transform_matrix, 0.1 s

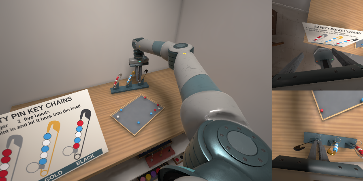R 652 -683 890, 0 0 -100, 52 85 0, 9. L 514 94 1172, 0 0 -100, 0 -100 0, 128. Base. Head -48 37. Camera 115 -67 1401, 54 -59 -60, -74 -67 0
right matrix: -0.852 0.523 -0.004 0.652 0.523 0.852 0.001 -0.683 0.004 -0.001 -1.000 0.890; gripper: 0.009
left matrix: 1.000 0.001 -0.002 0.514 0.001 -1.000 0.001 0.094 -0.002 -0.001 -1.000 1.172; gripper: 0.128
base: 0.000 0.000 0.000
head: -0.831 0.643

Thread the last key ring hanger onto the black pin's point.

right matrix: -0.852 0.524 -0.002 0.651 0.524 0.852 0.001 -0.683 0.003 0.000 -1.000 0.887; gripper: 0.007
left matrix: 1.000 0.001 -0.001 0.514 0.001 -1.000 0.000 0.094 -0.001 0.000 -1.000 1.172
